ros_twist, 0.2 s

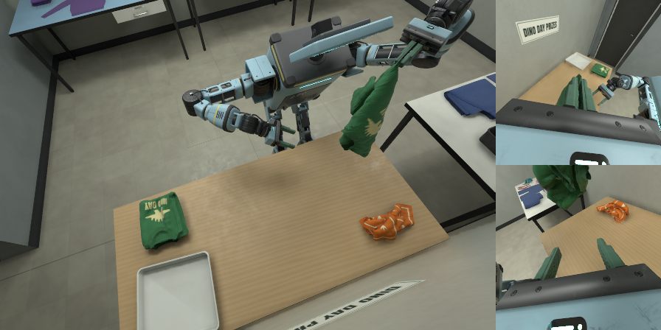R 399 -224 288, 40 82 -42, 90 -44 -1, 68. L 493 43 662, 36 -87 -34, -93 -38 0, 5. Base. Camera 919 -550 1131, -48 10 -87, 33 94 -7

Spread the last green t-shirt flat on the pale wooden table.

right_twist: {linear: {x: 0.000, y: 0.000, z: 0.000}, angular: {x: 0.00, y: 0.00, z: 0.00}}
right_gripper: {position: 0.068}
left_twist: {linear: {x: 0.000, y: 0.000, z: 0.000}, angular: {x: 0.00, y: 0.00, z: 0.00}}
left_gripper: {position: 0.007}
cmd_vel: {linear: {x: 0.000, y: 0.000}, angular: {z: 0.00}}
